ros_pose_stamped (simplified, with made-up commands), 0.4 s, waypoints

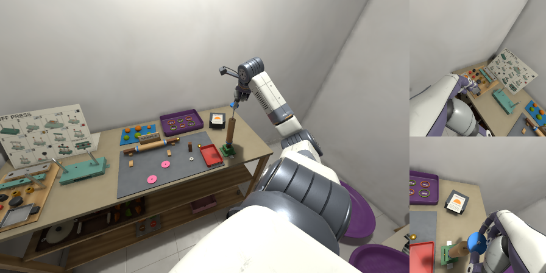R 421 -647 336, 5 16 -99, 45 -88 -12, 23, tips 16 21 107, 17 72 107, 6 45 63, -10 43 56, -22 42 51. L 540 297 466, 39 -71 -58, -79 -58 18, 96, tips 15 12 123, 21 -106 124, 4 -106 125, -13 -107 122, -28 -104 102. Base. Head -49 42. Camera 105 -63 724, 49 -56 -67, -75 -66 0
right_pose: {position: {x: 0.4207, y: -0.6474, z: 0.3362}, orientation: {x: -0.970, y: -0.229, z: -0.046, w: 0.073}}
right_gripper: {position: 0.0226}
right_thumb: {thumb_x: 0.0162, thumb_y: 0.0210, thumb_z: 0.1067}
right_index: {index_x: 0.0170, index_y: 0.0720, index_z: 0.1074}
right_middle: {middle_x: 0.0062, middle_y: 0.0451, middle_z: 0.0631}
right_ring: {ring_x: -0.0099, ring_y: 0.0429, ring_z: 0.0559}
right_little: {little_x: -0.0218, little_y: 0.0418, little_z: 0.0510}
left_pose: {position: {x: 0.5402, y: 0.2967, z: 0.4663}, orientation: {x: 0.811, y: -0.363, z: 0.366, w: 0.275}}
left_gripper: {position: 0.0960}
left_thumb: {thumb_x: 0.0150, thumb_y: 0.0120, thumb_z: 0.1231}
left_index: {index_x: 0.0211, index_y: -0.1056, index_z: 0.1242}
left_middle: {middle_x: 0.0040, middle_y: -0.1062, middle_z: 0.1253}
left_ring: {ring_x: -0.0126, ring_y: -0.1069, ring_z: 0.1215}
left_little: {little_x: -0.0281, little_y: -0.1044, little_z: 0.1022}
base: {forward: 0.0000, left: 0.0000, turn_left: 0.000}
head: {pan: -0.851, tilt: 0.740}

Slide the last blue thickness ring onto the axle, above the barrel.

right_pose: {position: {x: 0.4225, y: -0.6467, z: 0.3340}, orientation: {x: -0.957, y: -0.233, z: -0.144, w: 0.097}}
right_gripper: {position: 0.0074}
right_thumb: {thumb_x: 0.0172, thumb_y: 0.0252, thumb_z: 0.1054}
right_index: {index_x: 0.0176, index_y: 0.0673, index_z: 0.1062}
right_ring: {ring_x: -0.0100, ring_y: 0.0431, ring_z: 0.0556}
right_little: {little_x: -0.0215, little_y: 0.0419, little_z: 0.0511}
left_pose: {position: {x: 0.5402, y: 0.2966, z: 0.4664}, orientation: {x: 0.811, y: -0.363, z: 0.366, w: 0.275}}
